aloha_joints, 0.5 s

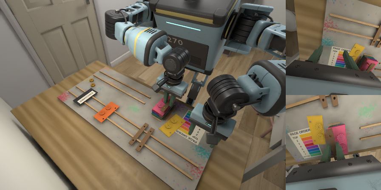R joints 123 -5 -98 83 -84 83 -92, 437 109 87, 1 -1 -100, -1 -100 1, 16. L joints 129 51 -103 100 95 -84 47, 525 285 104, 1 0 -100, -2 -100 0, 65. Torso joints 393. Base. Camera 833 277 561, -55 -43 -72, -60 80 -2
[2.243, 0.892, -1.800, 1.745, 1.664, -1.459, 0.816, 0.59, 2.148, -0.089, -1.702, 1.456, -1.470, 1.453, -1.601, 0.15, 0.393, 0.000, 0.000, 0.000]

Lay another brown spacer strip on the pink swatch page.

[2.242, 0.891, -1.800, 1.743, 1.665, -1.459, 0.814, 0.59, 2.134, -0.090, -1.715, 1.454, -1.484, 1.439, -1.601, 0.10, 0.393, 0.000, 0.000, 0.000]
